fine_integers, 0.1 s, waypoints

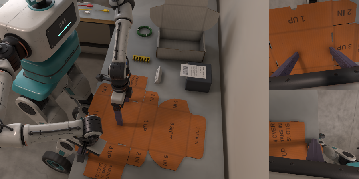R 383 -364 24, -30 -2 -95, -95 -3 30, 0. L 451 -109 15, 5 1 -100, -18 98 0, 116. Base. Camera 761 -732 1040, -24 58 -78, 92 38 0
38315,-36402,2356,20846,-20109,-3037,0,45089,-10923,1510,-2835,30818,73,11573,0,0,0

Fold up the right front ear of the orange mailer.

38823,-35542,2556,21728,-18170,-5326,0,45105,-10938,-442,-3164,30770,64,11513,7,16,4
